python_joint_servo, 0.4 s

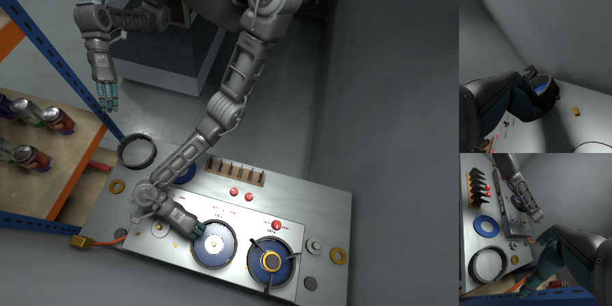R joints -1 10 -21 130 27 -77 -46, 432 -48 294, 41 2 -91, 30 94 15, 96, tips 15 -12 123, 21 106 124, 4 106 125, -13 107 122. L joints 23 3 -1 58 -57 -96 104, 515 448 103, -9 40 -91, 21 -89 -41, 3, tips 16 -35 124, 21 -54 126, 4 -52 124, -12 -57 121. Torso joints 532. Base. Camera 500 552 917, -31 -27 -91, -72 70 4
right.servo_j([-0.012, 0.177, -0.373, 2.275, 0.480, -1.352, -0.812])
right.gripper.move(0.096)
right.move_thumb(0.015, -0.012, 0.123)
right.move_index(0.021, 0.106, 0.124)
right.move_middle(0.004, 0.106, 0.125)
right.move_ring(-0.013, 0.107, 0.122)
left.servo_j([0.410, 0.052, -0.010, 1.010, -0.990, -1.680, 1.814])
left.gripper.move(0.003)
left.move_thumb(0.016, -0.035, 0.124)
left.move_index(0.021, -0.054, 0.126)
left.move_middle(0.004, -0.052, 0.124)
left.move_ring(-0.012, -0.057, 0.121)
torso.move(0.532)
base.move(0.000, 0.000, 0.000)

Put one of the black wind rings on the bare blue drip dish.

right.servo_j([-0.014, 0.179, -0.372, 2.277, 0.481, -1.354, -0.812])
left.servo_j([0.408, 0.051, -0.008, 1.006, -0.987, -1.676, 1.817])
left.gripper.move(0.000)
left.move_thumb(0.016, -0.034, 0.124)
left.move_index(0.021, -0.053, 0.126)
left.move_middle(0.004, -0.051, 0.124)
left.move_ring(-0.012, -0.056, 0.121)
